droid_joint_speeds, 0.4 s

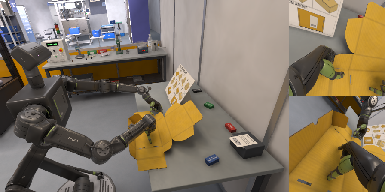R joints 57 17 -58 63 79 -66 -56, 565 -32 793, 9 -2 -100, 8 100 -1, 71, tips 15 -12 123, 15 105 124, 6 43 74, -10 40 66, -22 39 59. L joints 64 28 -68 40 106 -46 26, 670 176 809, -10 -78 -62, -93 -16 34, 40, tips 15 -10 125, 16 -85 125, 6 -43 74, -10 -40 66, -22 -39 60. Torso joints 386. Base. Camera 440 -845 1530, 12 87 -47, 98 -18 -8

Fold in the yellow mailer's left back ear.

[0.00, 0.00, 0.00, 0.00, 0.00, 0.00, 0.00, 0.29, 0.000, 0.000, 0.000, 0.000, 0.000, 0.000, 0.000, 0.000, 0.000, 0.000, 0.000, 0.000, 0.000, 0.000, 0.000, 0.16, 0.43, -0.38, 0.98, -0.36, 0.22, 0.65, 0.58, 0.000, 0.000, 0.000, 0.000, 0.000, 0.000, 0.000, 0.000, 0.000, 0.000, 0.000, 0.000, 0.000, 0.000, 0.000, 0.000, 0.000, 0.000, 0.000]
